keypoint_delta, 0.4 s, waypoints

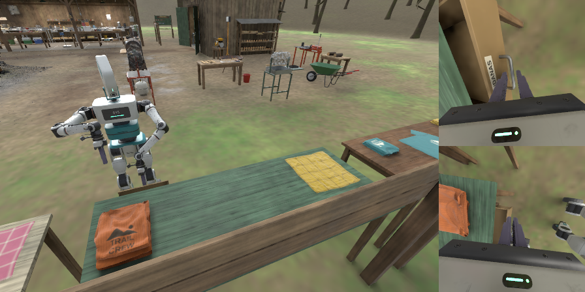R -796 873 1101, 7 98 -20, -35 21 91, 6. L -589 1168 1148, 15 91 -40, -33 42 84, 26. Base. Camera 1884, 0 55 83, 100 -1 0

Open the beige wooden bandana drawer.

R500500500502499496498501504 L502511495500500499500500499
